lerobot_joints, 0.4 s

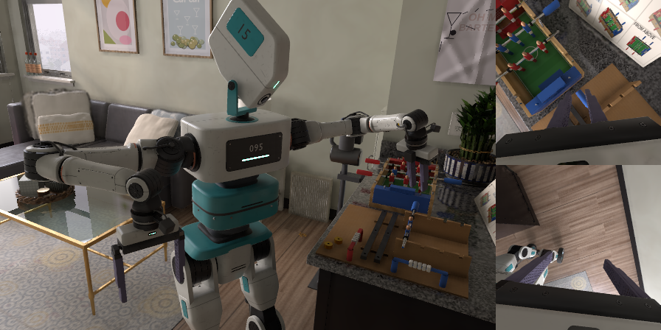R joints 51 99 -47 133 -83 89 -144, 287 -389 78, 0 0 -100, 0 -100 0, 128. L joints 119 93 -103 108 -106 109 96, 340 580 146, 1 33 -94, 100 -5 0, 34. Torso joints 384. Base. Camera 1029 -631 655, -78 53 -34, 56 83 2
{"right_j1.pos": 50.7, "right_j2.pos": 98.8, "right_j3.pos": -47.4, "right_j4.pos": 132.8, "right_j5.pos": -83.4, "right_j6.pos": 88.9, "right_j7.pos": -143.9, "right_grip.pos": 100, "left_j1.pos": 119.4, "left_j2.pos": 93.3, "left_j3.pos": -102.9, "left_j4.pos": 107.8, "left_j5.pos": -106.4, "left_j6.pos": 109.4, "left_j7.pos": 96.0, "left_grip.pos": 27, "t1.pos": 384.0, "forward.pos": 0.0, "left.pos": 0.0, "turn_left.pos": 0.0}

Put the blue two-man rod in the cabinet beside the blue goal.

{"right_j1.pos": 50.6, "right_j2.pos": 99.0, "right_j3.pos": -47.6, "right_j4.pos": 132.9, "right_j5.pos": -83.6, "right_j6.pos": 88.6, "right_j7.pos": -144.0, "right_grip.pos": 100, "left_j1.pos": 117.0, "left_j2.pos": 79.7, "left_j3.pos": -105.9, "left_j4.pos": 104.0, "left_j5.pos": -95.2, "left_j6.pos": 108.1, "left_j7.pos": 124.6, "left_grip.pos": 27, "t1.pos": 385.6, "forward.pos": 0.0, "left.pos": 0.0, "turn_left.pos": 0.0}
